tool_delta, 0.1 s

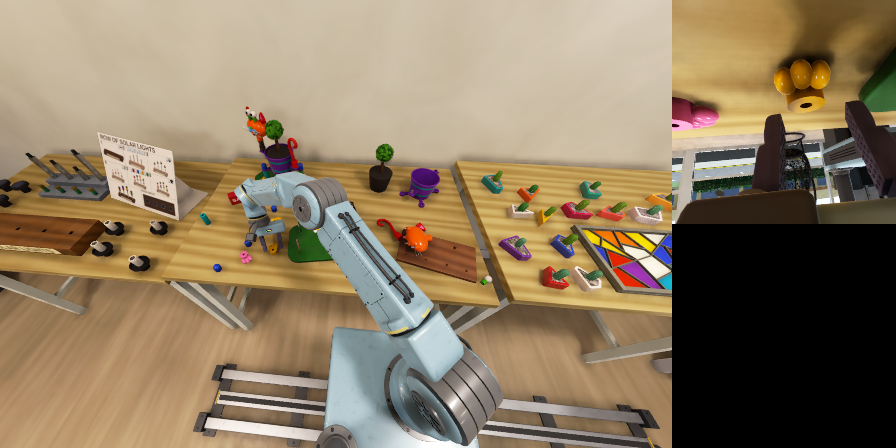R -241 658 428, 13 87 -47, 97 0 26, 43. Base. Camera 693, 0 78 63, 100 0 0

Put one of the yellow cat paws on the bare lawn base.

R507503511501499500500
